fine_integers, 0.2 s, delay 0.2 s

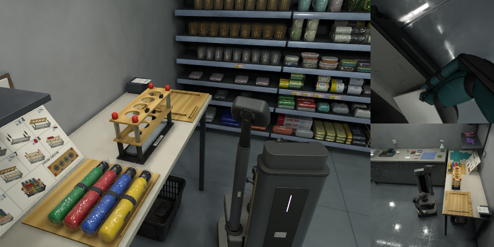R 259 -33 252, -91 0 -42, 42 0 -91, 1, tips 13 31 105, 18 43 106, 3 45 105. Base. Camera -883 332 1524, 86 6 -51, 6 -100 -2
25868,-3308,25203,-15191,-15202,9683,81,1272,3068,10475,1826,4346,10593,345,4473,10456,0,0,0

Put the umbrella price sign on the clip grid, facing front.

27657,-477,25295,-15191,-15227,9663,0,1386,4124,10151,1730,3589,10314,345,4280,10359,-1,1,-2
